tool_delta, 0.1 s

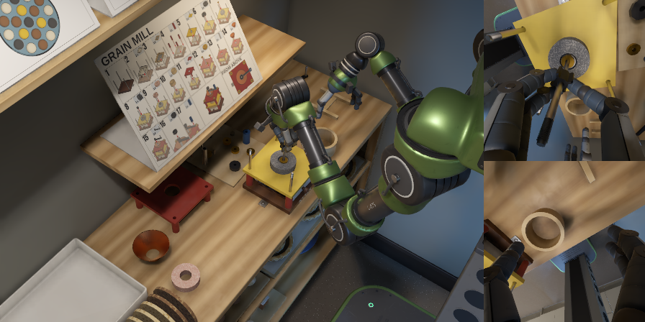R 309 1287 1327, -1 100 0, 91 1 40, 110, tips 0 -64 146, 12 63 147, -12 63 147. L 139 1251 1148, 18 98 -6, -54 15 83, 5, tips 0 11 144, 12 -15 147, -12 -7 145. Base. Camera 1427, 1 76 65, 100 -1 0

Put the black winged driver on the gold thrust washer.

R500500500500500500499t500500499i500500500m500499499 L504505535500500500495t500491496i500514495m500501500 B500500500
